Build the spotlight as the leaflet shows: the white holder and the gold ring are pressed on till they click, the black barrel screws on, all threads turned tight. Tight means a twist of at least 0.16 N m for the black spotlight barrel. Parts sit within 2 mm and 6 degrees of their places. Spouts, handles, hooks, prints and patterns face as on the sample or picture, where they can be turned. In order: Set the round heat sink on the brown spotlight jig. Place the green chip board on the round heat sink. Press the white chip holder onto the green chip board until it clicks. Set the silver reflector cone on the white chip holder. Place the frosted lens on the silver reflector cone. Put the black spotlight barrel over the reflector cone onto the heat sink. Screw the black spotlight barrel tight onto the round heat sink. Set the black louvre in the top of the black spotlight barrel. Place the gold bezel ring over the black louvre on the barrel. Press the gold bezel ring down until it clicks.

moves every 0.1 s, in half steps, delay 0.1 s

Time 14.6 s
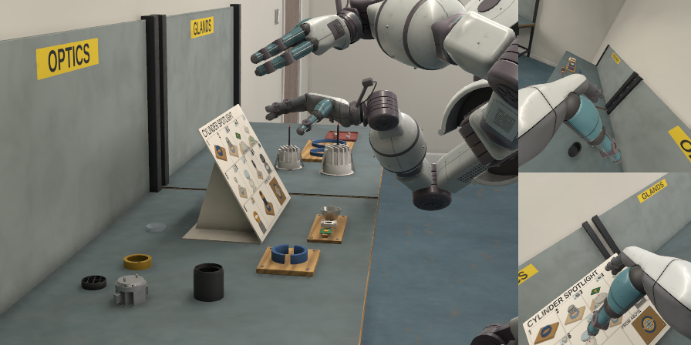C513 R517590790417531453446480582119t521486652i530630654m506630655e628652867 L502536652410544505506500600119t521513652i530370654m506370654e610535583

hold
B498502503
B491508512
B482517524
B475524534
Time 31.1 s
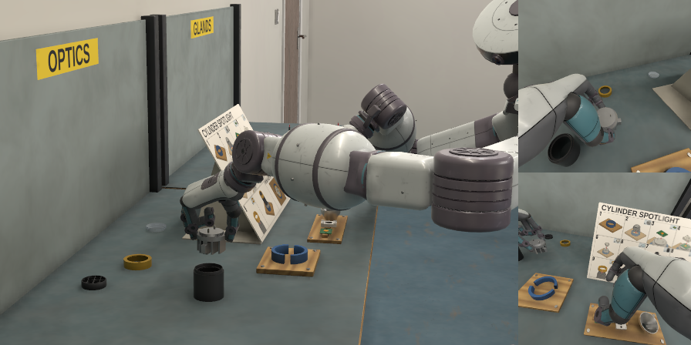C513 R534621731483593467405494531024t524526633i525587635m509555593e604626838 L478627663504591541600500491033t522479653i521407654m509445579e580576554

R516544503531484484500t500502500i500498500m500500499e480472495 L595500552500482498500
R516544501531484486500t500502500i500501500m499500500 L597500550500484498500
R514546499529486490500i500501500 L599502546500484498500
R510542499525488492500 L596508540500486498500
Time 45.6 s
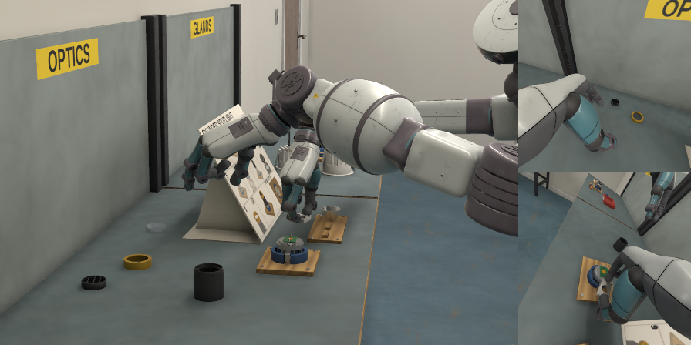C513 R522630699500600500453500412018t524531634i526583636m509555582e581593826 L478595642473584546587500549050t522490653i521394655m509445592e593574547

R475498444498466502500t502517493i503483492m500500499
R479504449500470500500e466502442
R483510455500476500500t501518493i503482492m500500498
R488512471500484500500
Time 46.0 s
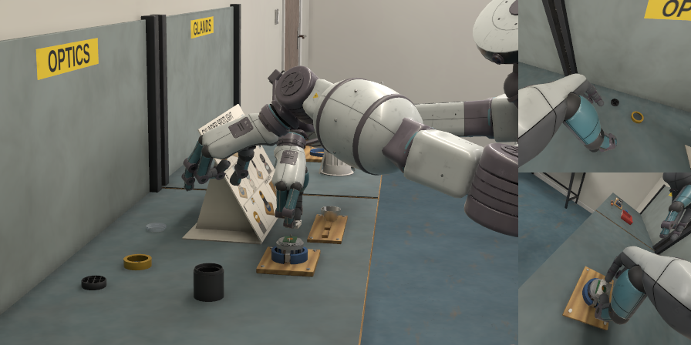C513 R517630687500600499476499403018t524531634i526583636m509555581e573595813 L478595642473584546587500549050t522490653i521394655m509445592e593574547

R493514486500490500500
hold
R500504500
hold
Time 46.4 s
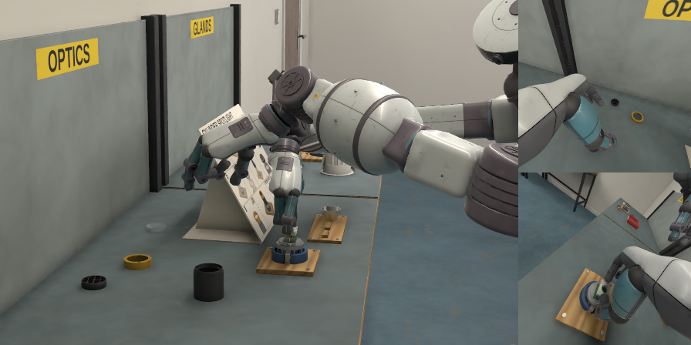C513 R516632684500600499483499402018t524531634i526583636m509556579e571596808 L478595642473584547587500549050t522490653i521394655m509445592e593574547

hold
R500504500500502500500
R500508502
R502510502500502500500
R502512500
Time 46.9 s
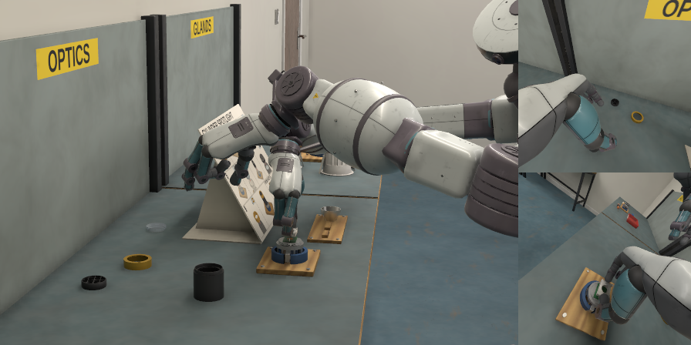C513 R516633684500600499482499402018t524531634i526583636m509556579e571597808 L478595642473584547587500549050t522490653i521394655m509445592e593574547

R500514500
R500518500
R500526500
R498534500
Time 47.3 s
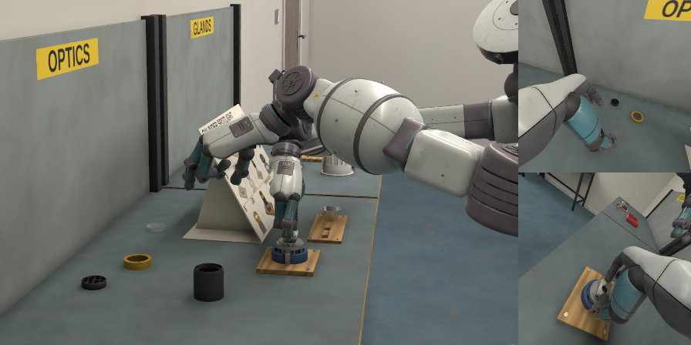C513 R516635684500600499481499402018t524531634i526583636m509556579e572598809 L478595642473584547587501549050t522490653i521394655m509445592e593574547

R500540500
R500538500
R498538500
R498534500
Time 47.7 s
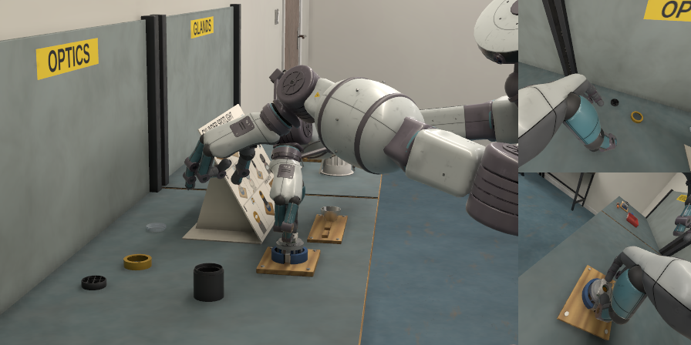C513 R516637684499600499481499402018t524531633i526584635m509556579e572600809 L479595642473584547587501549050t522490653i521394655m509445592e593574547

R498522500e502502502
R498510500e500496502
R498500498e500496502
R500494498
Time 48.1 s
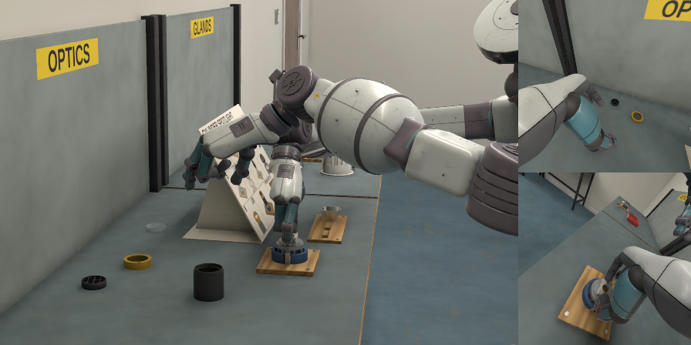C513 R516637684500600499481499402018t524531633i526583636m509556579e572598809 L478595642473584547587500549050t522490653i521394655m509445592e593574547

R500494500
hold
hold
hold
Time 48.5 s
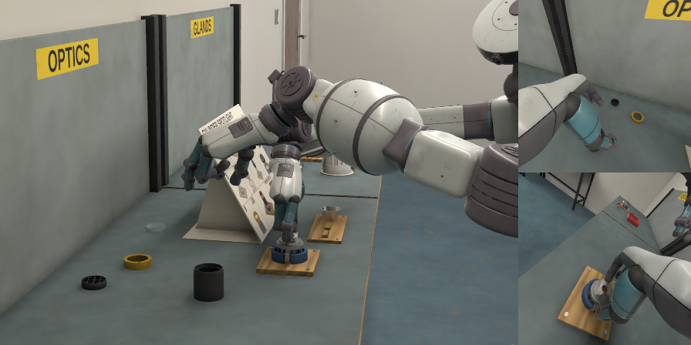C513 R516636684500600499481500402018t524531634i526583636m509556579e571598809 L478595642473584547587500549050t522490653i521394655m509445592e593574547

R498500500t502514494i502486493
R500502500t500505498i500495498
R500502500t500499500i500501500
hold
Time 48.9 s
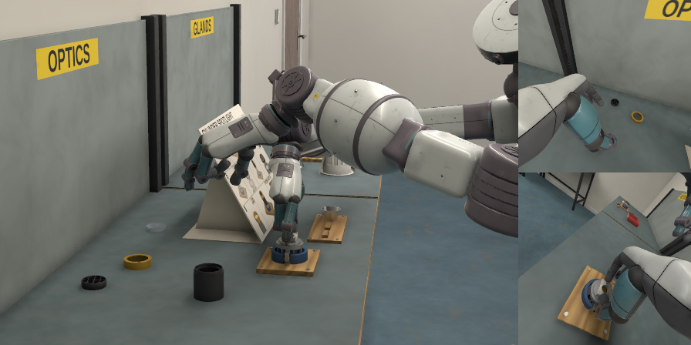C513 R516636684500600499481499402018t524531634i526583636m509556579e571598809 L478595642473584547587500549050t522490653i521394655m509445592e593574547

Rt500498500i500501500
R500500500t500498500i500501500
R500492500t500496500i500504500
R500482500t500494500i499508500m500499504
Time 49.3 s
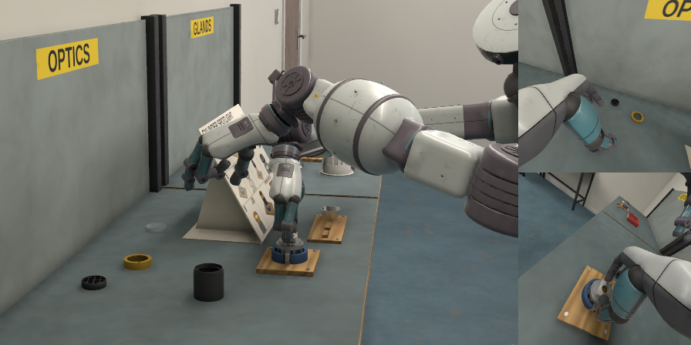C513 R516636684500600499481499402021t524529634i526584636m509556579e571598809 L478595642473584547587500549050t522490653i521394655m509445592e593574547

R500466500t499492504i498510501m500499508
R500456500t500495502i498507501m500498509
R500462500t500499501m500500508
R502474500m500500506
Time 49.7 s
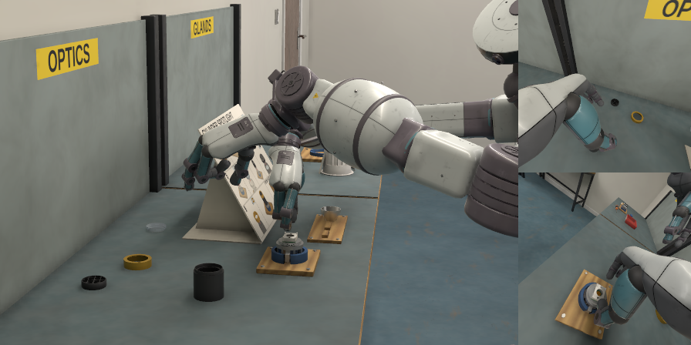C513 R516628684500600499481499402032t523521637i524594637m509554587e571595808 L478595642473584547587500549050t522490653i521394655m509445592e593574547

R500486500t500501499
hold
Rm500500501
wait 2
Rt501497504i499504505
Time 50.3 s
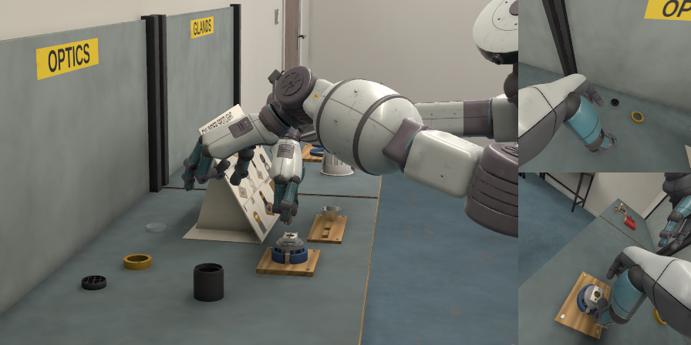C513 R516626684500600499481499402031t524523635i524594637m509554592e570593808 L478595642473584547587500549050t522490653i521394655m509445592e593574547

Rt501488513i498515514
Rt500475517i498527516
Rt498469512i499526510
Rt501475504i500515503
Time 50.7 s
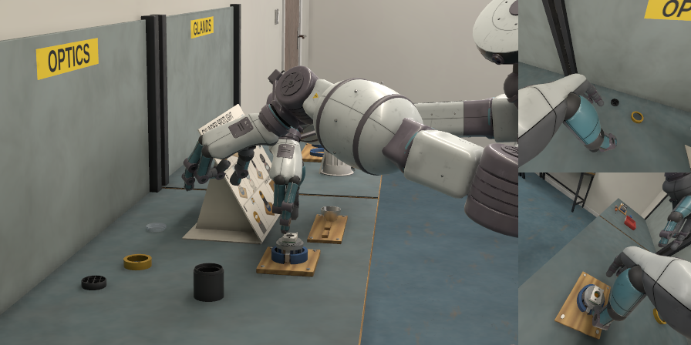C513 R516626684500600499481499402060t524505651i522616653m509554592e570593808 L478595642473584547587500549050t522490653i521394655m509445592e593574547

Rt498487500i500509499
Rt498495499
hold
Rt499502501i500499501
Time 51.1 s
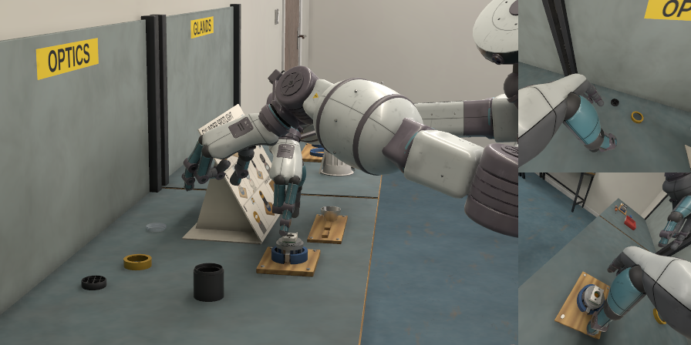C513 R516626684500600499481499402085t522486652i522628653m509554592e570593808 L478595642473584547587500549050t522490653i521394655m509445592e593574547

R501498508500502500500t500510501i500496501e503494508
R507494520498506498500t500512501i500493501e511490523
R513492541498516494500t500513501i500491501
R520494567499524490500i500490501
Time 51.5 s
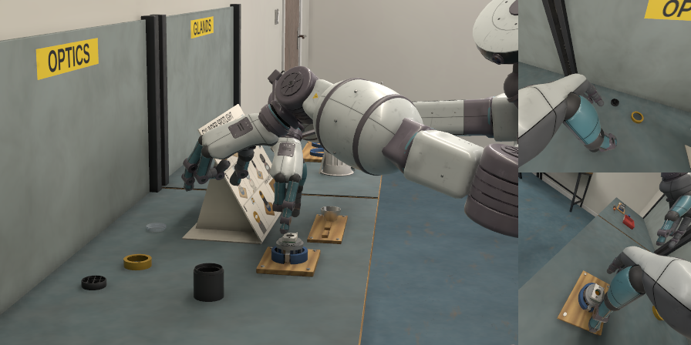C513 R517625687501600499478499403073t522495653i522623654m509554593e571592810 L478595642473584547587500549050t522490653i521394655m509445592e593574547

R523494582497530488500i500489500
R523498584495534488500i500489500e553502579
R523500580493536488500t500500498i500489500e557500578
R523500576493536488500t500504499i500495500e558500572
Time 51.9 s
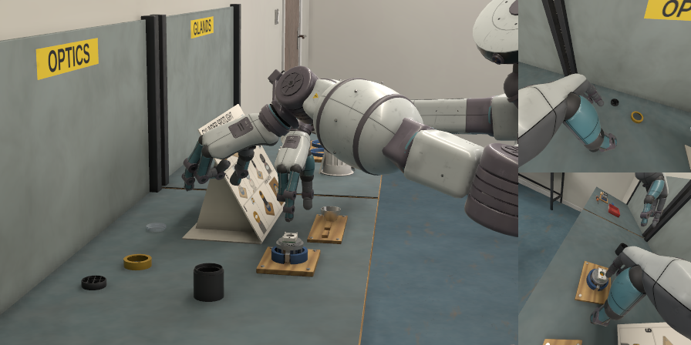C513 R522624704509599494455499411059t522502654i522609655m509554593e581592826 L478595642473584547587500549050t522490653i521394655m509445592e593574547

R521500573493536488500t500508500i500495500e560504568
R520502571493536488500t500510500i500496500e560504562
R520502569491536487500t499500500i500498500e562504560
R522504567491536489500t500507500i501491500m500500498e566504558
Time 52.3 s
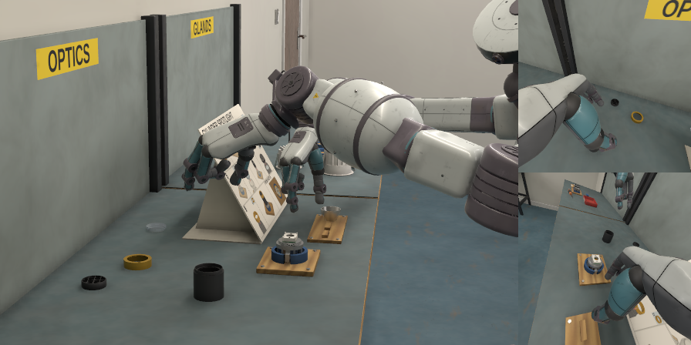C513 R527624720515598485432499427048t522510654i522602655m509554593e594593841 L478595642473584547587500549050t522490653i521394655m509445592e594574547

R522504567491536489500t499500500i500499500m500500501e571508557
R520502567489536491500t500503500m500500501e573506553
R522506567488536493500i499502500e579508553
R524506570488536493500t500503500i499501500e581506549
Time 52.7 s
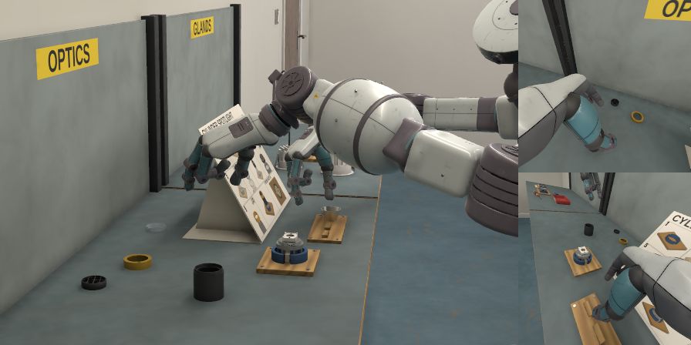C513 R532625734516595472414499448045t521512654i522600655m509554593e610594854 L478595642473584547587500549050t521490653i521394655m509445592e594574547

R524506572488534493500e585504547
R526508572486534493500e589502544
R527510574486536495500
R527510580486536497500
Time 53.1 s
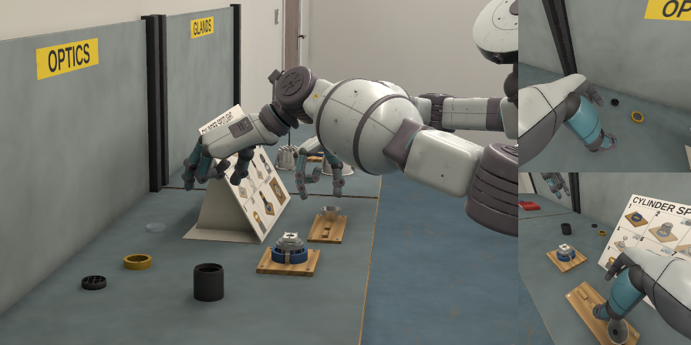C513 R537626750511590459404500473043t521514654i521601655m509554593e629595864 L478595642473584547587500549050t521490653i521394655m509445592e594574547

R529514580488534497500
R531520580488532497500
R524524562490526499500
R516524535494516500500e553498511
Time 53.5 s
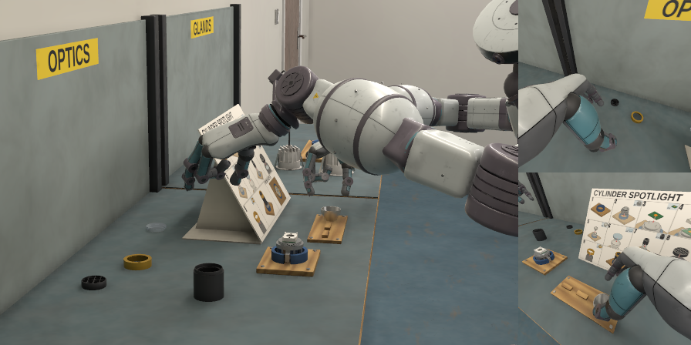C513 R543629767501586449400500499042t521514654i521601655m509554593e652596872 L478595642473584547587500549050t521490653i521394655m509445592e594574547

R507518512498506500500e524496505
R502508504500502500500
hold
hold
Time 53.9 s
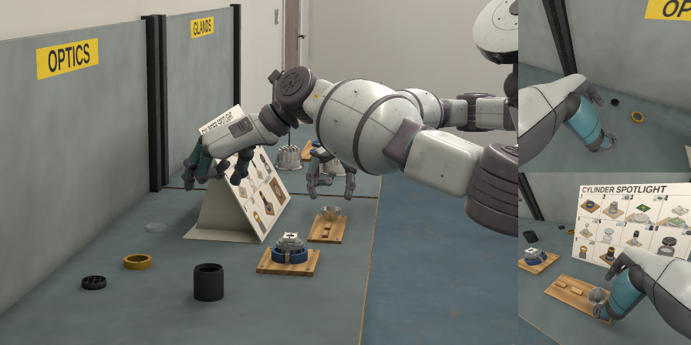C513 R545632769498585447400500504042t521514654i521601655m509554593e660596873 L478595642473584547587500549050t522490653i521394655m509445592e594574547

R498502498
R498510494
R499520488
R499528482
R499532480t500501500i500498500
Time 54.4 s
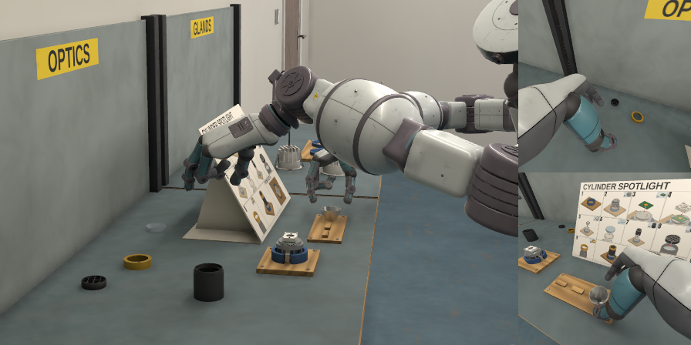C513 R544635768498585447400500504042t521514654i521601655m509554593e659597873 L478595642473584547587500549050t522490653i521394655m509445592e593574547

R499528484t500504500i500495500
R499516490
R500508496t500504500i500495500
Rt500504500i501494500
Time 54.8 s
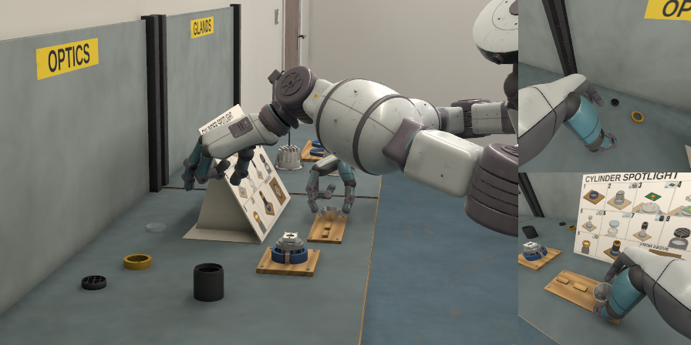C513 R544640765498585447400500504037t521518654i521596655m509554593e656600872 L478595642473584547587500549050t522490653i521394655m509445592e593574547

R500500500t500504500i501494500
Rt500504500i501494500
Rt500504500i500494500
Rt500505500i500494500
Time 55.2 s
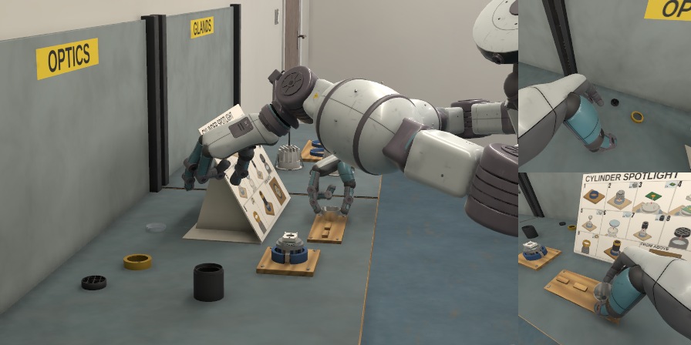C513 R544640765498585447400500504030t521522654i522590655m509554593e656600872 L478595642473584547587500549050t522490653i521394655m509445592e593574547

Rt500502500i500498500
Rt501505499i501496499m500500498
R500498500t501509498i501492498m500499496
R500490500t501510498i501491498
R500480496t500511498i501490498m500500496
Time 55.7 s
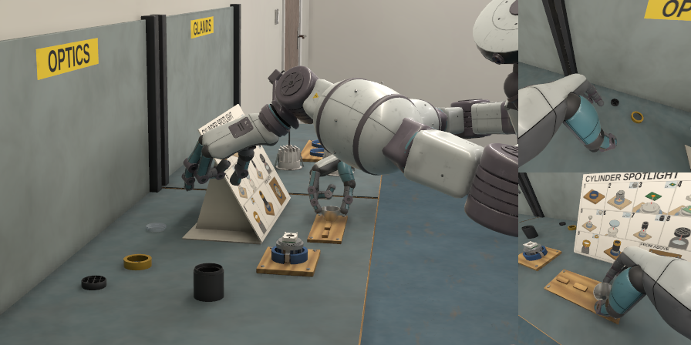C513 R544640765498585447400500504027t521523653i522588655m509554591e656600872 L478595642473584547587500549050t522490653i521394655m509445592e593574547

R495468482500502500500m500500496
R486458461500504500500m500500496e452492491
R476458436500504500500i501490498m500500496e423496481
R471462416500506500500e400504470
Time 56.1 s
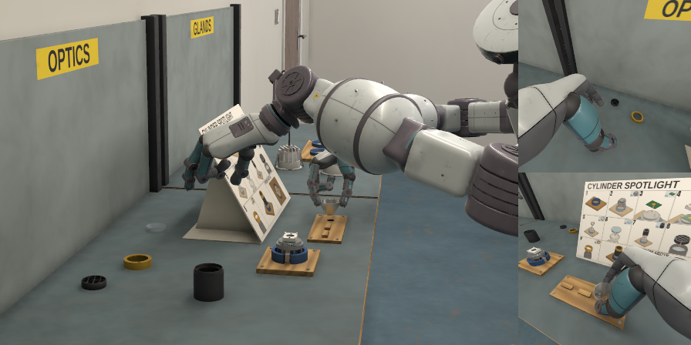C513 R543633761497585447400500505026t521524653i522588655m509554586e651599871 L478595642473584547587500549050t522490653i521394655m509445592e593574547

R468468408500508500500t501509499m500500496
R468470406500508500500
R468474404500508500500m500500496
R466476402500510500500e386504437
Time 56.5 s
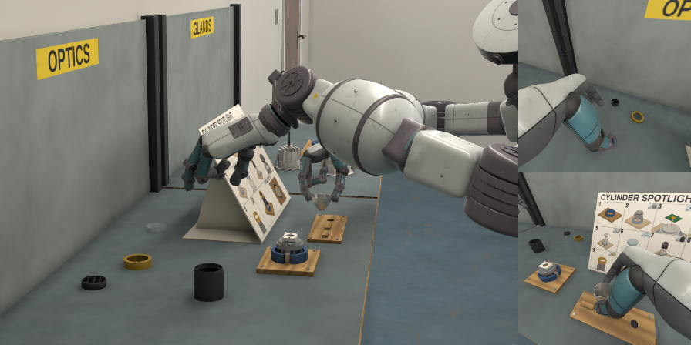C513 R536626741495585447401501510026t521524653i522587655m509554582e628601863 L478595642473584546587500549050t522490653i521394655m509445592e593574547

R466480402500510502500e390500431
R468482402502508502500t501510499m500502499e394500425
R468486402500508500500e399502418
R466486402500510500500e405498414
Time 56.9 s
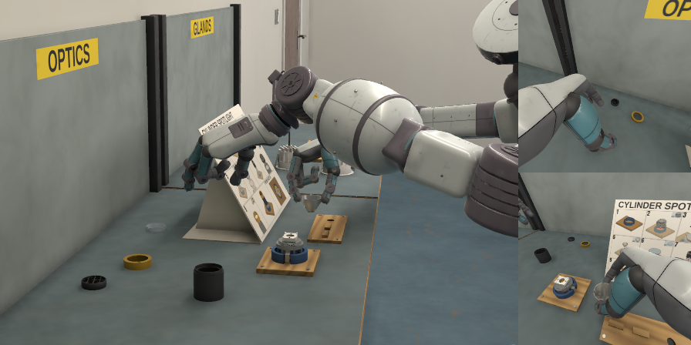C513 R529622720492585448401501517026t521524653i522587655m509554579e604602848 L478595642473584546587500549050t522490653i521394655m509445592e593574547

R466490402500510502500e413498410
R466494402500508502500e422498409
R470504410500506500500e433502414
R475508422500504500500e449506425
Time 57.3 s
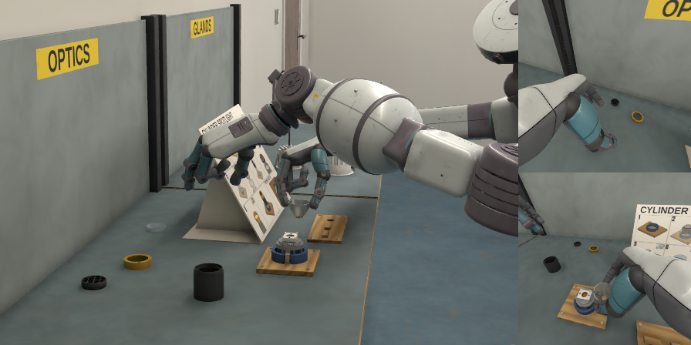C513 R521619698488585449403501523027t521524653i522587655m509556579e584601828 L478595642473584546587500549050t522490653i521394655m509445592e593574547

R483514449500504502500e469508450
R492516473
R497512492
hold
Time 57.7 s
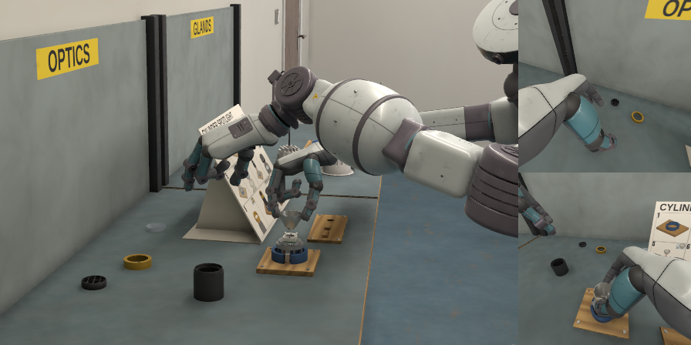C513 R517622685487585449403501526027t521524653i522587655m509556579e577603816 L478595642473584547587500549050t522490653i521394655m509445592e593574547

hold
hold
R500504500
R502510500
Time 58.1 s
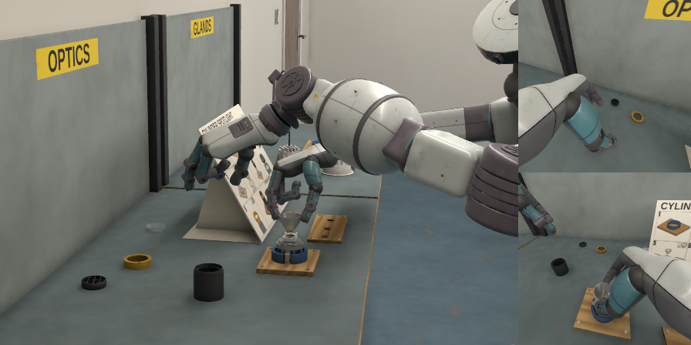C513 R517623685487585449403500526027t521524653i522587655m509556579e577603816 L478595642473584547587500549050t522490653i521394655m509445592e593574547

R502514502
R500512502
R500510500
R500510498
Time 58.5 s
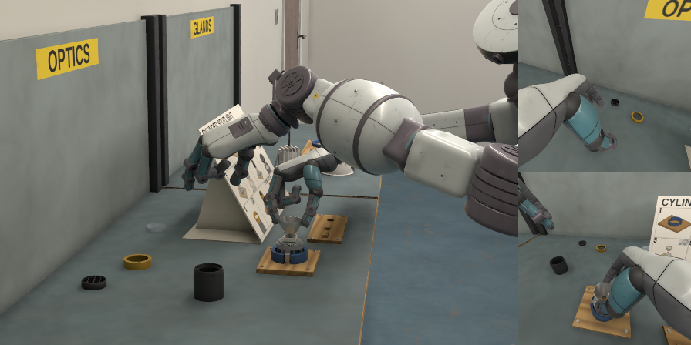C513 R517625686487585449403500526027t521524653i522587655m509556579e577605816 L478595642473584547587500549050t522490653i521394655m509445592e593574547

hold
R500502500
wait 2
Lt500501500i500499500
Lt500506501i500493501
Lt500514501i500485500
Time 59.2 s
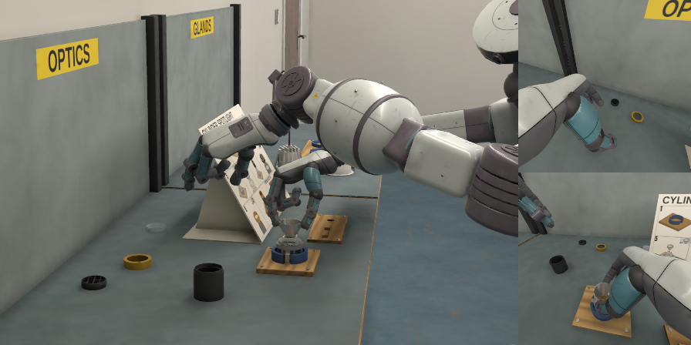C513 R517626685487585449403500526027t521524653i522587655m509556579e577606816 L478595642473584547587500549051t521490653i521393655m509445592e593574547

Lt500519499i500481498
Lt500517498i500484497
hold
hold
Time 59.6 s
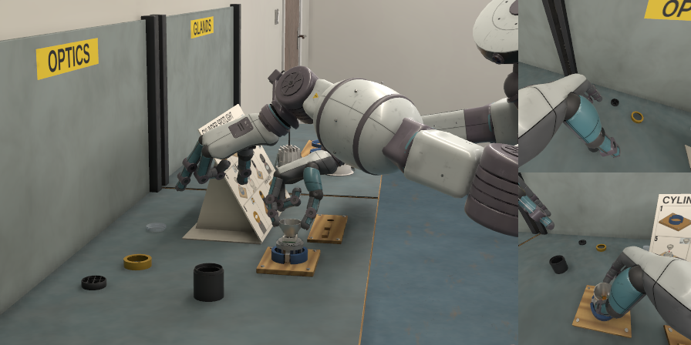C513 R517626685487585449403500526027t521524653i522587655m509556579e577606816 L478595642473584547587500549078t521509653i521374653m509445592e593574547

hold
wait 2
Rt501508499i501492499 L491504509498504500500t500494501i500508502
R500498500t500504500i500497500 L479510523498510498500t500491501i500512502
Rt500499500i500501500 L461518540496518498500t500488501i500514502
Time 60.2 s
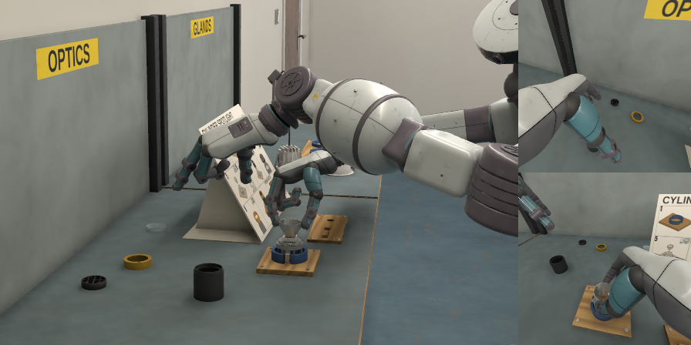C513 R517626685487585449403500526027t521524653i522587655m509556579e577606816 L478595643474585547588501548084t521513652i521372653m509445592e593574547

L449522553492528498500t500489501i500512501
Rt500499500 L444524559490534497500t500489500i500511500
R498498502t500499500i500501500 L446524561492536498500t500489500i500511499
R500488500t500498500i500502500 L450524559492536498500t500489499i500511494
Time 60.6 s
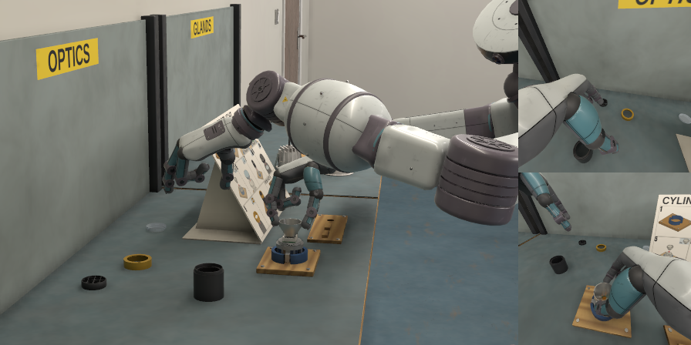C513 R517626685487585449403500526030t521522653i522589655m509556579e577606816 L468600653485587546595500530061t521498653i521389655m509445592e581571554

R502478502t500494500i499507500m500499503e498494500 L454522557492538499500t500490495i501510489e443486545
R507470516t500492500i499510500m500499507e503476514 L456522555490538501500t501489487i501505492e445486545
R512466537i499510500m500498509e514470533 L460520556490538501500t502491485i502503492e445490549
R520468565498502500500t501497500i500506500m500499509e535482556 L464520558492538501500t502495494i500500501
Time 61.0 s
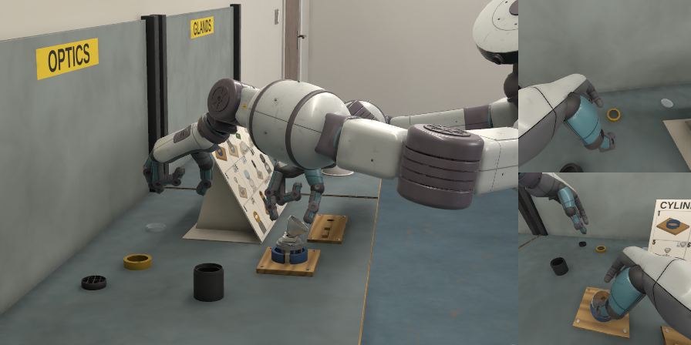C513 R517622687487585449403500526037t521517654i521595655m509555582e577603817 L458606665499591542600500502040t522484649i522402645m509445592e568568564

R529478586m500500507e553494575 L464520556492536503500t500499501i501504493
R532484596498502500500e565496584 L467520554490536503500t498499498i500502496
R532486596498504500500t500501500e569494582 L470520556490536503500t500499496
R532490596m500500501e577496583 L473520554492536503500
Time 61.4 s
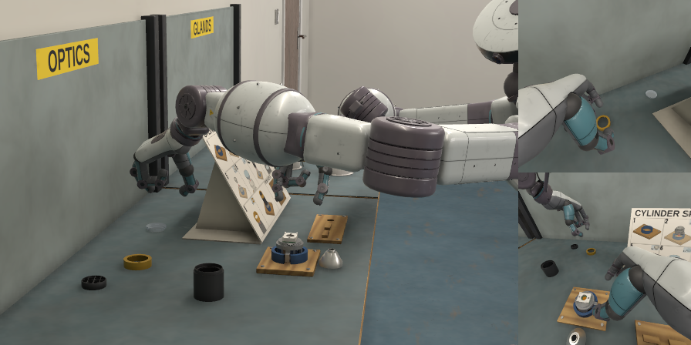C513 R523616704485584448404500527043t522514654i521601655m509554592e588601833 L451610677510594534596500474033t523479642i524406640m509445592e556568576

R532490594498502500500e583496579 L475520555492538503500
R529494588e582496569 L477522555492538505500
R525498576e573494557 L478522557492536505500
R517504553500502498500e554498541 L480520557494536508500
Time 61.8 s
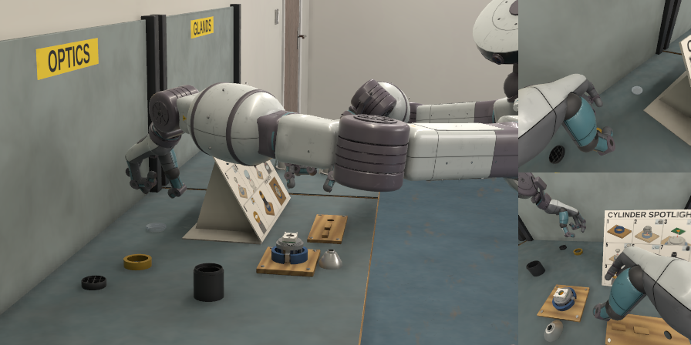C513 R530614724484583447404500529042t521515654i521601655m509554592e605600849 L445615689516596524585499447033t523478638i524405639m509445592e546569589

R508506531e533500524 L482522557494538508500
R503504512500500500500 L481522555494538508500
L484526557494536508500
L486524559494536508500
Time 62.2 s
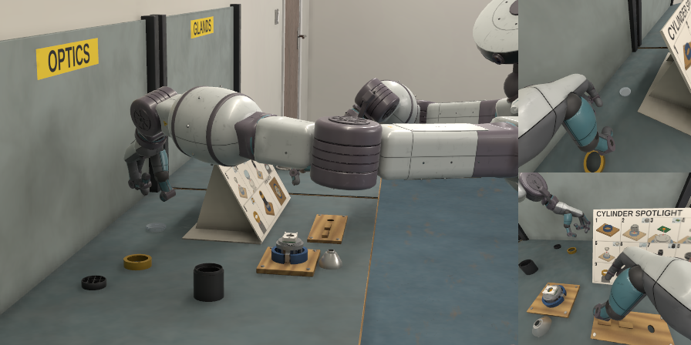C513 R532615732484583447405500530042t521515654i521601655m509554592e614599855 L441620701516598514566500425033t523478638i524405639m509445592e537573604

L488524561494538508500
L490522563495538510500
L492526564495536510500e477512581
L492526566495536510500e478510589
